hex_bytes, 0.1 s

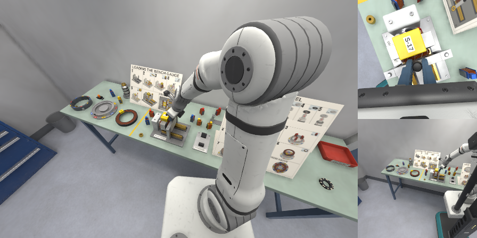R -41 537 470, -28 94 22, 58 -1 81, 17. Base. Head 4 49. Camera 684, 0 76 65, 100 0 0

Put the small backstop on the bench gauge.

7FA7FE81C800800800FFF800800800800800
